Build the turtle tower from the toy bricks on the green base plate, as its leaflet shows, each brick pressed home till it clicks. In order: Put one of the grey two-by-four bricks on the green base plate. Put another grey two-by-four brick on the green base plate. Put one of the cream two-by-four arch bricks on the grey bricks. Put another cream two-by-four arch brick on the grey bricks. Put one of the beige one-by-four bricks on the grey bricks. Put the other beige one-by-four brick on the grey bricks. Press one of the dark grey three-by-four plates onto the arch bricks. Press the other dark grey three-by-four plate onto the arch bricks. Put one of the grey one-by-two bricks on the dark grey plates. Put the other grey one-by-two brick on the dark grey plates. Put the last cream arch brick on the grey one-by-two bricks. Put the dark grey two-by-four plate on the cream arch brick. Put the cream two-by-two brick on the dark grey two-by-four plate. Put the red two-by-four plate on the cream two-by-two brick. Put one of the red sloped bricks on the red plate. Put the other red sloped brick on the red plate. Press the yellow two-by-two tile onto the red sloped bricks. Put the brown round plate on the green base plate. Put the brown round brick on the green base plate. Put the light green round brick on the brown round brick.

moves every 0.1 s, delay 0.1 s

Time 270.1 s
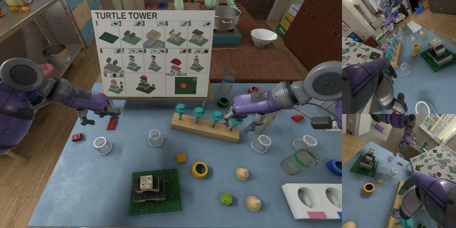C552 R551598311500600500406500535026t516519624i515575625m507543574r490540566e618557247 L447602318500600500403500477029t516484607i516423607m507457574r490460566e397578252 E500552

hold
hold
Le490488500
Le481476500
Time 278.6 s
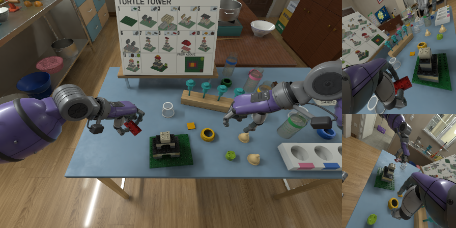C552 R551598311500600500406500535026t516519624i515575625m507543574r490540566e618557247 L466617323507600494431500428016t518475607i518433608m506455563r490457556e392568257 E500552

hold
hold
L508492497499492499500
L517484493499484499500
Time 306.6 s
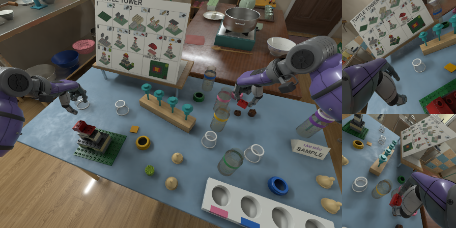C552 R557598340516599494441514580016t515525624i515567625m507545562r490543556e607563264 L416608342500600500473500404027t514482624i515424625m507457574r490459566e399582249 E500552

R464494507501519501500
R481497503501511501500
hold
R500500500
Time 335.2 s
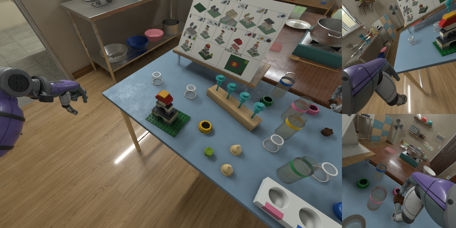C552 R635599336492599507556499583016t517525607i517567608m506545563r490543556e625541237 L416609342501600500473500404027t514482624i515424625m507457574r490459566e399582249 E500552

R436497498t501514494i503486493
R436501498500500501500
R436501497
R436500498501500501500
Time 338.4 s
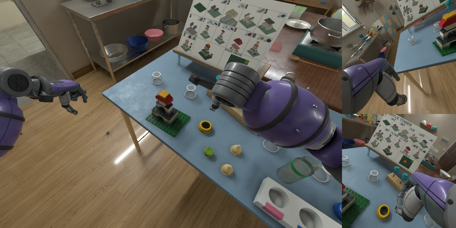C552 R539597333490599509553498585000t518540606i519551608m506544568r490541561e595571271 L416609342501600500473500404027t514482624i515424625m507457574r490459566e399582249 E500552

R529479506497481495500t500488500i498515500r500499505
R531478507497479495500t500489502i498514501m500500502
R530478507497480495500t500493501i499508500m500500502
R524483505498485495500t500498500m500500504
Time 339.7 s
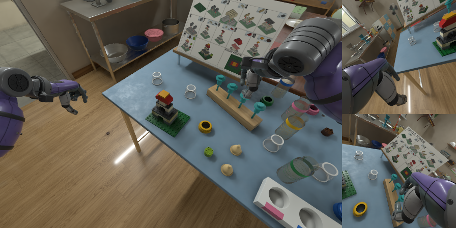C552 R557584336500600500515500599025t518521616i515577619m506544574r490540566e609558264 L416609342501600500473500404027t514482624i515424625m507457574r490459566e399582249 E500552

Rt499467513i499533509
Rt500473504
Rt498485499i501509498
Rt498493498
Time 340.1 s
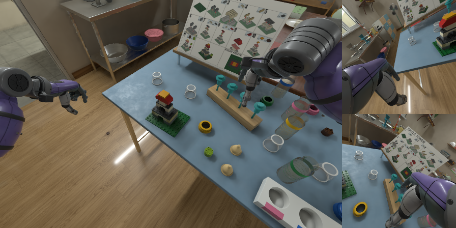C552 R557584336500600500515500599069t517490624i515605624m506544574r490540566e609558264 L416609342501600500473500404027t514482624i515424625m507457574r490459566e399582249 E500552

hold
Ri500501500
hold
B502502500
B504504501
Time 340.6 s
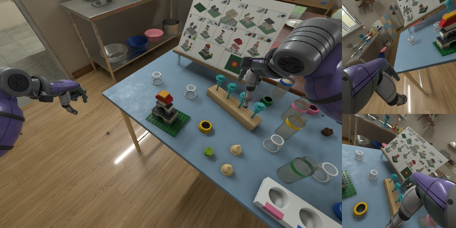C552 R557584336500600500515500599072t515488623i515606624m506544574r490540566e609558264 L416608342501600500473500404027t514482624i515424625m507457574r490459566e399582249 E500552

B507506501
B509508502
B510511502
B512513502
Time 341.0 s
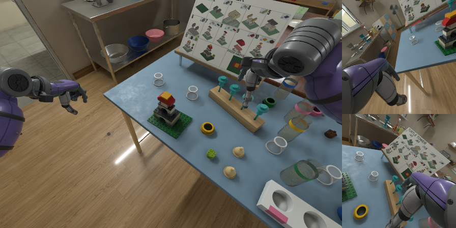C552 R557584336500600500515500599072t515488623i515606624m506544574r490540566e608558265 L416608342501600500473500404027t514482624i515424625m507457574r490459566e398582249 E500552

B515514502
B517516503
B519519504
B521521504
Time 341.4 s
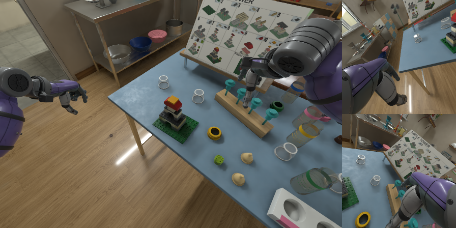C552 R557584336500600500514500599072t515488623i515606624m506544574r490540566e608558266 L416608342500600500473500404027t514482624i515424625m507457574r490459566e398582250 E500552

B523522504
B525524504
B526525505
B528528505
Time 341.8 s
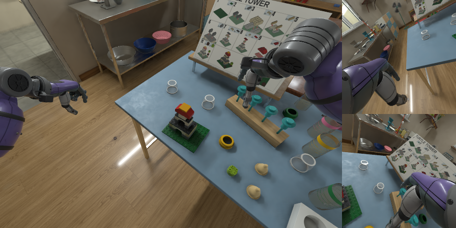C552 R557584336500600500514500599072t515488623i515606624m506544574r490540566e609558264 L416608342500600500473500404027t514482624i515424625m507457574r490459566e399582249 E500552

B529529505
B531531505
B533533506
B534533506
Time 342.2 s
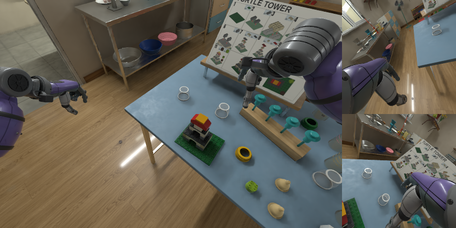C552 R557584336500600500515500599072t515488623i515606624m506544574r490540566e607558267 L416608342501600500473500404027t514482624i515424625m507457574r490459566e397582251 E500552

B535534506
B536536507
B537537507
B538538507
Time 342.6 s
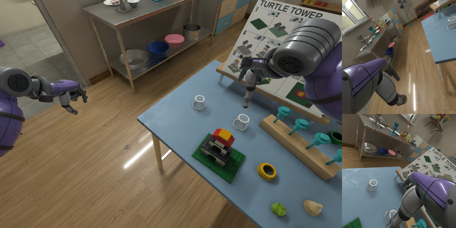C552 R557584336500600500515500599072t515488623i515606624m506544574r490540566e609558264 L416609342501600500473500404027t514482624i515424625m507457574r490459566e399582249 E500552

B540540507
B540540507
B541540507
B542541507
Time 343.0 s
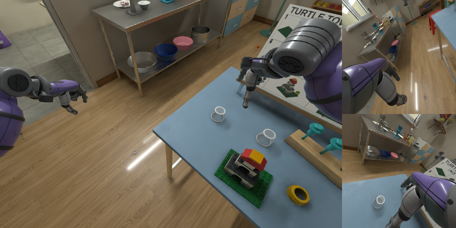C552 R557584336500600500515500599072t515488623i515606624m506544574r490540566e609558264 L416608342501600500473500404027t514482624i515424625m507457574r490459566e399582249 E500552

B542541508
B543542508
B542541508
B543543507
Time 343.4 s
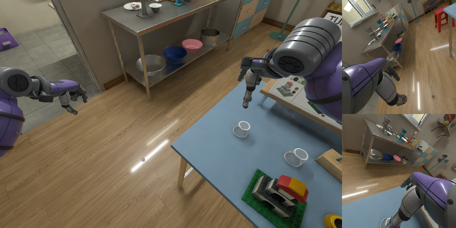C552 R557584336500600500515500599072t515488623i515606624m506544574r490540566e607558267 L416609342501600500473500404027t514482624i515424625m507457574r490459566e397582251 E500552

B543543508
B543543508
B543543508
B542541507
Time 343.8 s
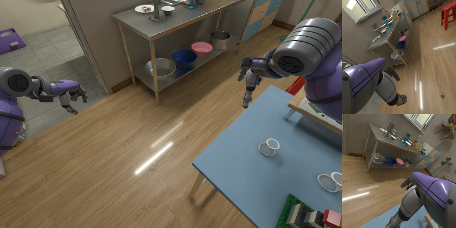C552 R557584336500600500515500599072t515488623i515606624m506544574r490540566e609558264 L416609342501600500473500404027t514482624i515424625m507457574r490459566e399582249 E500552

B541541507
B542541507
B541541507
B540540507
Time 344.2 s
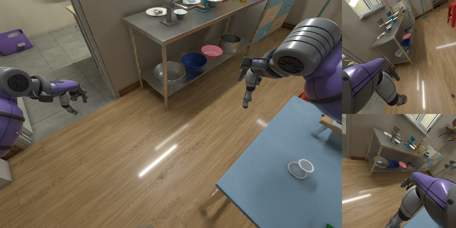C552 R557584336500600500515500599072t515488623i515606624m506544574r490540566e607558267 L416609342501600500473500404027t514482624i515424625m507457574r490459566e397582251 E500552

B539539508
B538537507
B538537507
B536535506
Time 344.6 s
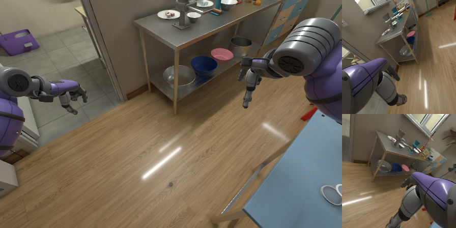C552 R557584336500600500515500599072t515488623i515606624m506544574r490540566e607558267 L416608342501600500473500404027t514482624i515424625m507457574r490459566e397582251 E500552

B534534506
B533533506
B532532506
B531531506
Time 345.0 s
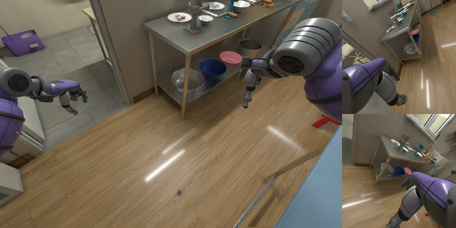C552 R557584336500600500515500599072t515488623i515606624m506544574r490540566e607558267 L416608342501600500473500404027t514482624i515424625m507457574r490459566e397582251 E500552

B529528505
B528527505
B526525504
B524524504
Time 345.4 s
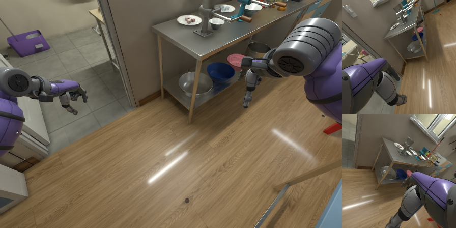C552 R557584336500600500515500599072t515488623i515606624m506544574r490540566e608558266 L416608342501600500473500404027t514482624i515424625m507457574r490459566e398582250 E500552

B522522504
B520519504
B517517503
B516516503
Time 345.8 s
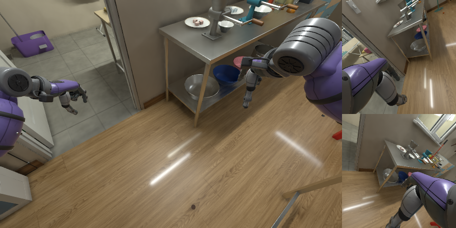C552 R557584336500600500515500599072t515488623i515606624m506544574r490540566e609558265 L416609342501600500473500404027t514482624i515424625m507457574r490459566e399582250 E500552

B514514503
B512512502
B510509501
B508507501
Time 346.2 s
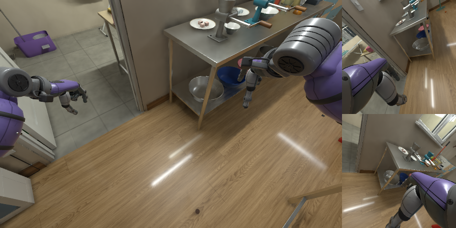C552 R557584336500600500515500599072t515488623i515606624m506544574r490540566e609558264 L416609342501600500473500404027t514482624i515424625m507457574r490459566e399582249 E500552

B505505501
B503503501
hold
hold
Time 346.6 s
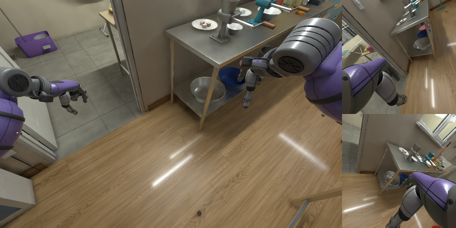C552 R557584336500600500515500599072t515488623i515606624m506544574r490540566e609558264 L416609342501600500473500404027t514482624i515424625m507457574r490459566e399582249 E500552

hold
R500501500 L500502500
R500505500e499507500 L500505500e499503500
R500509500e498514501 L500509499e497507500
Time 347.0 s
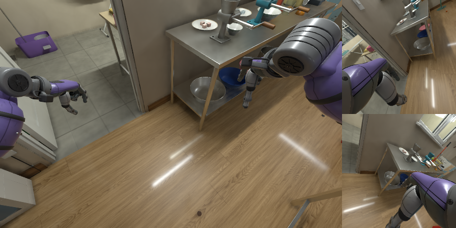C552 R557585336500600500515500599072t515488623i515606624m506544574r490540566e609559264 L416609342501600500473500404027t514482624i515424625m507457574r490459566e399582249 E500552

R500513500499500500500e498519502 L500512499e497510500
R500514500e498520503 L500514500500500500500e497513501
R500517500e499523502 L500517500e497516501
R500519500e499526502 L500520500e497519501
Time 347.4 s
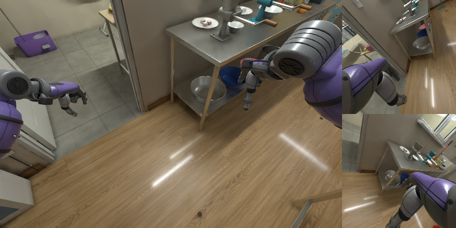C552 R557585334500600499515501599072t515488623i515606624m506544574r490540566e608561263 L416609339500600499473499404027t514482624i515424625m507457574r490459566e398581246 E500552

R500523500e499528501 L500522500e497520500
R500526500e499529500 L500525500e498521500
R500525500e499528500 L500525500e498521499
R500523500e499526501 L500524500e498520500
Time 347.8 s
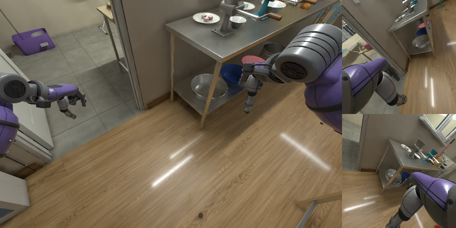C552 R557586331500600499515501599072t515488623i515606624m506544574r490540566e608564261 L416610337501600499473499404027t514482624i515424625m507457574r490459566e397582244 E500552

R499521500e499525501 L500521500e498519501
R499520500e499523501 L500520500e498519501
R500520500e499523501 L500519500500500500500e498518501
R500521500e500523501 L500521500e498519500
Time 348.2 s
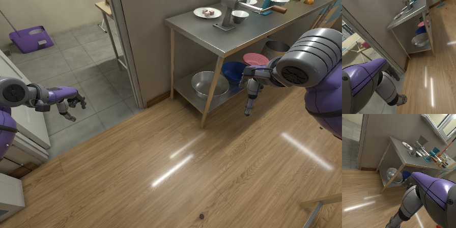C552 R557586329500600499515501599072t515488623i515606624m506544574r490540566e607566259 L416610335501600499473499404027t514482624i515424625m507457574r490459566e396581242 E500552

R500522500e499524501 L500522500e498520500
R500520500e500523501 L500520500e498519500
R500522500e499524501 L500522500e499520500
R500521500e500523501 L500521500e499519500
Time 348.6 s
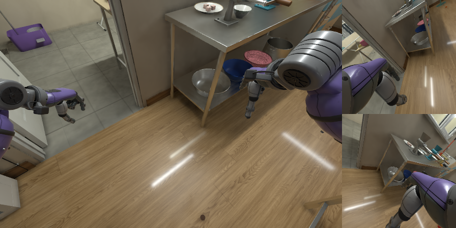C552 R557586327500600499515501599072t515488623i515606624m506544574r490540566e607566257 L416610333501600499473499404027t514482624i515424625m507457574r490459566e395579240 E500552

R500520500e500523501 L500521500e498519501
R500521500e500523501 L500521500e498519501
R500522501e500523501 L500522500e498520500
R500522501e500523502 L499521500e498520500
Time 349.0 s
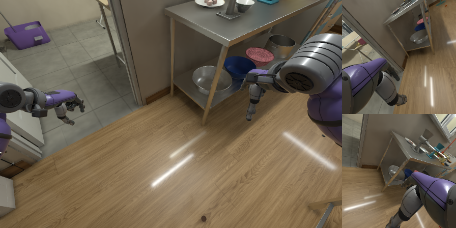C552 R557587325500600499515501599072t515488623i515606624m506544574r490540566e607567256 L416611331501600499473499404027t514482624i515424625m507457574r490459566e394579237 E500552

R500522500e500524501 L500522500e498520501
R500522500e500525501 L500522501e498520501
R500521500e500524502 L500522500e498520501
R500521500e500524503 L500521500e497520501
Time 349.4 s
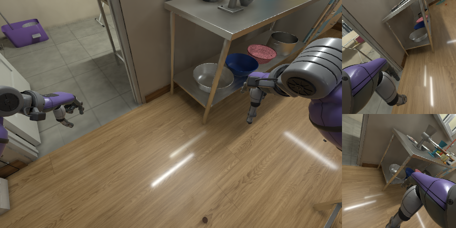C552 R557586323500600499514501599072t515488623i515606624m506544574r490540566e607568254 L416611328501600499473499404027t514482624i515424625m507457574r490459566e393578235 E500552

R500522500e500525503 L500523500e497521501
R500522500e500525503 L500522500e497521501
R500522501e500525503 L500522500e497521501
R500522501e500525503 L500522500e497521501
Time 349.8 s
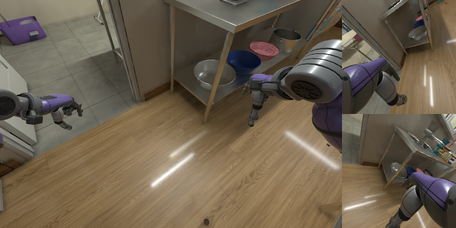C552 R557586320500600499515501599072t515488623i515606624m506544574r490540566e607568252 L416610325501600499473499404027t514482624i515424625m507457574r490459566e392577232 E500552

R500520500e500524504 L500520501e497520502
R500522500e501525503 L500521500e497521501
R500523500e501526503 L500522500e497521501
R500520500e500524504 L500520500e496519501
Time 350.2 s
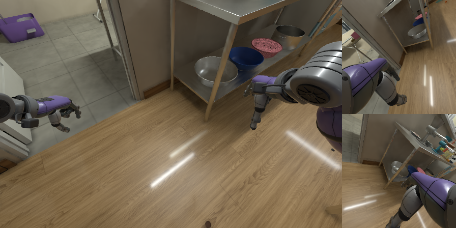C552 R557585317500600499515501599072t515488623i515606624m506544574r490540566e607568250 L416609322500600499473499404027t514482624i515424625m507457574r490459566e391576229 E500552

R500520500e500525505 L500521500e496520501
R500521500e500525504 L500521500e496520501
R500522500e500526504 L500522500e496521501
R500521500e500526504 L500521500e496520501
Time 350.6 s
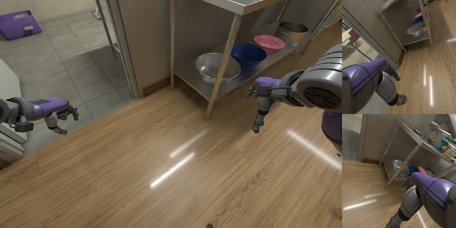C552 R557583314500600499515501599072t515488623i515606624m506544574r490540566e607570249 L416608319501600499473499404027t514482624i515424625m507457574r490459566e389575226 E500552

R500520500e500525505 L500520500e496519501
R500520500e500524505 L500520500e496519501
R500519500e501523504 L500519501e496518501
R500520500e500523503 L500520500e497518501
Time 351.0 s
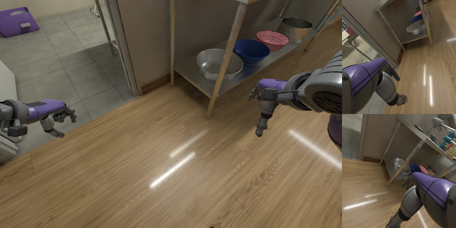C552 R557581310500600499515501599072t515488623i515606624m506544574r490540566e608569247 L416605316501600499473500404027t514482624i515424625m507457574r490459566e388571223 E500552

R500520500e500523503 L500520500e497517500
R500517500e500522503 L500517500e496515500
R500515500501500500500e500521504 L500515500e496514500
R500513500e500519504 L500513500e496512500
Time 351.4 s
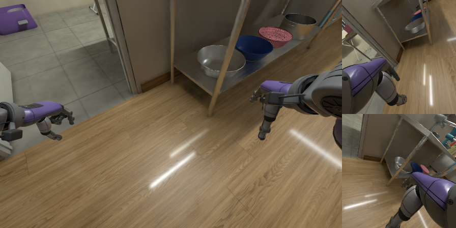C552 R557580307500600500515500599072t515488623i515606624m506544574r490540566e608571246 L416604313501600499473500404027t514482624i515424625m507457574r490459566e386570221 E500552

R500510500e499514503 L500510500e497508500
R500506500e498509501 L500506500501500500500e498503499
R500504499e499506500 L500504500e499499499
L500502500
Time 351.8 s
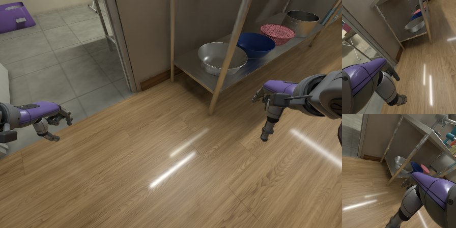C552 R557579306500600500515500599072t515488623i515606624m506544574r490540566e607570245 L416603312501600500473500404027t514482624i515424625m507457574r490459566e385567219 E500552

hold
hold
hold
R500504501e497507500 L500504500e497497501
R500511501e493518500 L500510500e493496501
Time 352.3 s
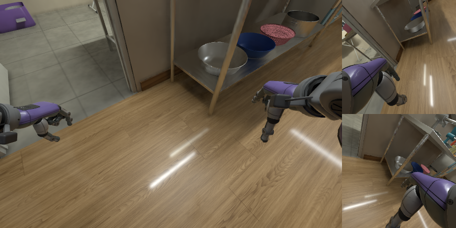C552 R557579306500600500514500599072t515488623i515606624m506544574r490540566e607571245 L416604312501600500473500404027t514482624i515424625m507457574r490459566e385566219 E500552

R500517501e492525499 L500516501e491497501
R500518500e492525498 L500518500e492499501
R500515499e492522497 L500516499e494497500
R500509499e492515497 L500509499e495494501
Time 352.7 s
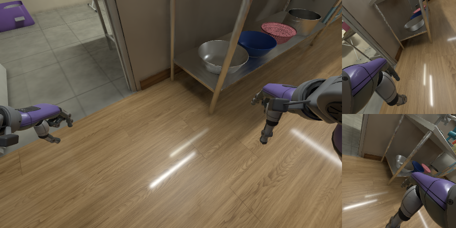C552 R557581305500600500515500599072t515488623i515606624m506544574r490540566e603576243 L416605311501600500473500404027t514482624i515424625m507457574r490459566e381561218 E500552

Re495507498 L500504500e497494501
R500501500
hold
hold
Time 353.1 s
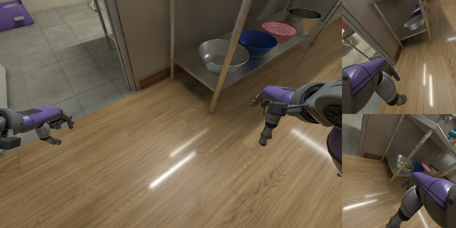C552 R557582305500600500514500599072t515488623i515606624m506544574r490540566e602578243 L416606311501600500473500404027t514482624i515424625m507457574r490459566e381558218 E500552

R504510497500499500500t500508502i500498501e510496486
R509521492500498500500t500513502i500492502e517494470
R516535487500496500500t500516501i500489501e519494452
R520546483500495500500t500512500i500488501
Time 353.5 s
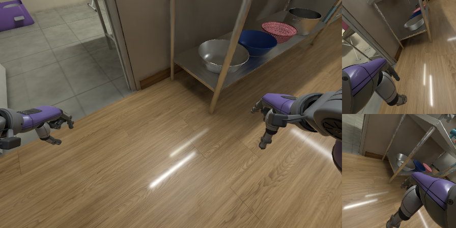C552 R562593301500600500510500599053t515502625i515595626m506544574r490540566e607576231 L416606311501600500473500404027t514482624i515424625m507457574r490459566e381559218 E500552

R522551481500495500500t500509499
R523554480500494500500t500511500i500491500
R524555480500494500500t500507500i500490500
R524554480500494500500t500506500i500490499
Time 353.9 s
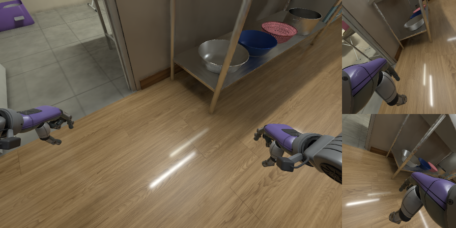C552 R570612294500600500503500600038t515512624i515585626m506544574r490540566e612571207 L416606311501600500473500404027t514482624i515424625m507457574r490459566e381559218 E500552

R524555480500494500500t500503500i500492499
R523554480501494500500t500503500i500496500
R524555480501494500500t500499500i500499500
R522555479500495500500t500505500i500493500m500500499r500500499
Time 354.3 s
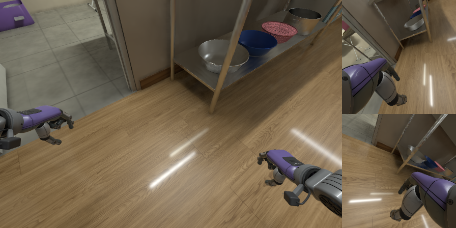C552 R580635285500600500494500600031t515515624i515578625m506544574r490540566e611568194 L416606311501600500473500404027t514482624i515424625m507457574r490459566e381559218 E500552

R518555478500495500500t500501500i500499500m499500500r499500500
R511555475500494500500t500504500i500496500r500500499
R499554472500494500500t500499500i500503500r500500501
R487551469500494500500
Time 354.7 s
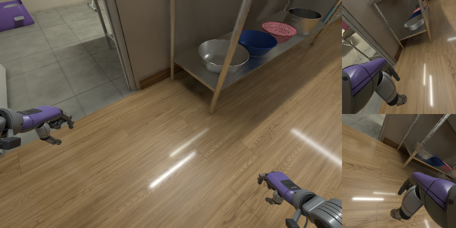C552 R585658275500600500486500599027t515517624i516575625m506544574r490540566e608570191 L416606311501600500473500404027t514482624i515424625m507457574r490459566e381559218 E500552

R475546467500494500500m501500500
R468540468500494500500
R462539467500494500500
R462537468500495500500
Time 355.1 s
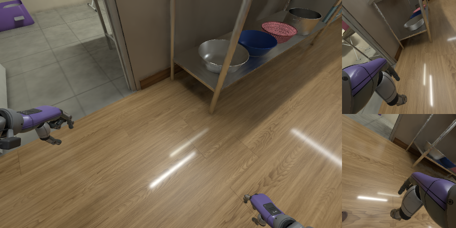C552 R572676262500600500477500597030t515516624i516577625m507544574r490540566e596579185 L416606311501600500473500404027t514482624i515424625m507457574r490459566e381559218 E500552

R461537467500494500500
R462536469500494500500
R466536472500495500500
R471535476500496500500
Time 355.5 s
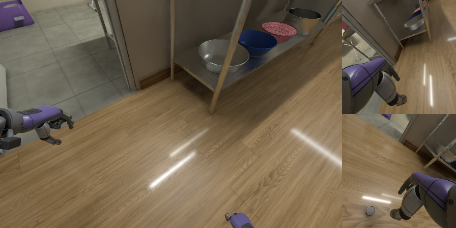C552 R557692248500600500469500595030t515516624i516577625m507544574r490540566e582587181 L416606311501600500473500404027t514482624i515424625m507457574r490459566e381559218 E500552

R483529486500497500500
R493521495
R500512499
hold
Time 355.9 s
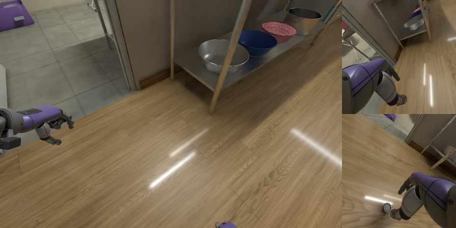C552 R552702245500600500467500594030t515516624i516577625m507544574r490540566e576592184 L416606311501600500473500404027t514482624i515424625m507457574r490459566e381559218 E500552

hold
hold
R500509500t500501500
R500518499
R499525499
